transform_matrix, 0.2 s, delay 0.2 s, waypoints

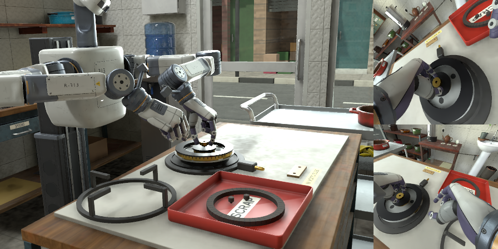R 480 -210 134, 0 53 -85, 100 0 0, 16, tips 15 25 125, 15 68 125, 6 44 74, -10 40 66, -21 39 59. L 501 -51 78, 0 0 -100, -100 -5 0, 17, tips 15 -25 125, 15 -70 126, 7 -44 65, -10 -43 58, -21 -41 53. Base. Camera 895 -1125 406, -38 90 -23, 92 38 -3
right matrix: -0.003 1.000 -0.003 0.480 0.848 0.004 0.530 -0.210 0.530 -0.001 -0.848 0.134; gripper: 0.016; thumb: 0.015 0.025 0.125; index: 0.015 0.068 0.125; middle: 0.006 0.044 0.074; ring: -0.010 0.040 0.066; little: -0.021 0.039 0.059
left matrix: 0.049 -0.999 0.001 0.501 -0.999 -0.049 0.003 -0.051 -0.003 -0.001 -1.000 0.078; gripper: 0.017; thumb: 0.015 -0.025 0.125; index: 0.015 -0.070 0.126; middle: 0.007 -0.044 0.065; ring: -0.010 -0.043 0.058; little: -0.021 -0.041 0.053
base: 0.000 0.000 0.000

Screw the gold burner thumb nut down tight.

right matrix: -0.003 1.000 -0.003 0.480 0.848 0.004 0.530 -0.209 0.530 -0.001 -0.848 0.133; thumb: 0.015 0.026 0.125; index: 0.015 0.068 0.126; ring: -0.010 0.040 0.065; little: -0.021 0.039 0.058
left matrix: 0.049 -0.999 0.001 0.502 -0.999 -0.049 0.003 -0.051 -0.003 -0.001 -1.000 0.079; gripper: 0.027; thumb: 0.015 -0.018 0.125; index: 0.015 -0.076 0.126; middle: 0.007 -0.044 0.074; ring: -0.010 -0.041 0.063; little: -0.021 -0.041 0.057
base: 0.000 0.000 -0.001
